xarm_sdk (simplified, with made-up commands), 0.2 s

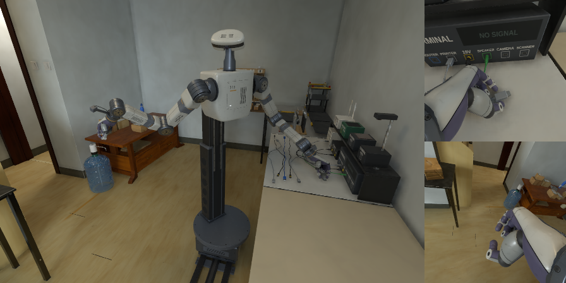R -191 -692 288, 5 -33 -94, -99 -13 0, 11, tips 17 28 106, 17 66 108, 7 43 74, -10 40 66, -21 39 59. L 519 376 15, 41 -30 -86, -59 -81 0, 14, tips 15 -26 125, 15 -68 125, 7 -43 74, -10 -40 66, -21 -39 60. Base. Camera 1029 -828 719, -75 54 -39, 59 81 -1
right.set_servo_cartesian([-190.7, -692.5, 287.8, -179.9, -19.4, -82.5])
right.set_gripper_position(100)
right.move_thumb(17.3, 28.1, 106.1)
right.move_index(17.3, 65.6, 108.1)
right.move_middle(6.6, 43.2, 73.9)
right.move_ring(-10.3, 40.4, 66.0)
right.move_little(-21.2, 39.3, 59.2)
left.set_servo_cartesian([519.0, 375.6, 15.2, 179.9, -30.2, -36.1])
left.set_gripper_position(128)
left.move_thumb(15.2, -26.0, 124.6)
left.move_index(15.0, -67.6, 125.4)
left.move_middle(6.7, -43.4, 74.0)
left.move_ring(-9.7, -40.5, 66.2)
left.move_little(-21.0, -38.8, 59.9)
base.move(0.0, 0.0, 0.0)

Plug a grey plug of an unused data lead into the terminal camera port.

right.set_servo_cartesian([-190.7, -692.3, 287.8, -180.0, -19.4, -82.6])
right.set_gripper_position(103)
right.move_thumb(17.4, 27.7, 106.2)
right.move_index(17.6, 66.1, 108.3)
right.move_middle(6.6, 43.2, 74.0)
right.move_ring(-10.3, 40.5, 65.6)
right.move_little(-20.9, 39.3, 59.1)
left.set_servo_cartesian([519.0, 375.7, 14.9, 180.0, -30.2, -36.1])
left.set_gripper_position(36)
left.move_thumb(15.1, -32.1, 124.6)
left.move_index(15.5, -59.7, 125.4)
left.move_middle(6.6, -43.7, 73.4)
left.move_ring(-9.8, -40.2, 65.6)
left.move_little(-20.7, -38.7, 59.9)
